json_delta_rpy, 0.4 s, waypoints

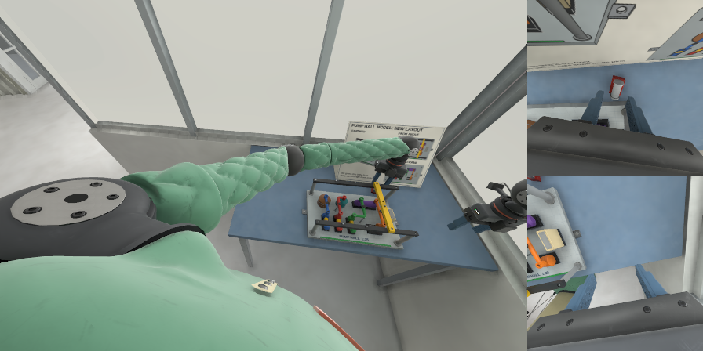R 671 -438 173, 0 0 -100, 39 -92 0, 70. L 843 -198 58, -21 -1 -98, 7 -100 0, 40. Base. Camera 131 30 754, 54 32 -78, 50 -86 -1

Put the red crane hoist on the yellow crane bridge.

{"right": {"position": {"x": 0.2, "y": 0.0, "z": -0.1}}, "left": {"position": {"x": 0.0, "y": -0.7, "z": -41.6}, "rotation": {"roll": 0.0, "pitch": 0.4, "yaw": 0.5}}}
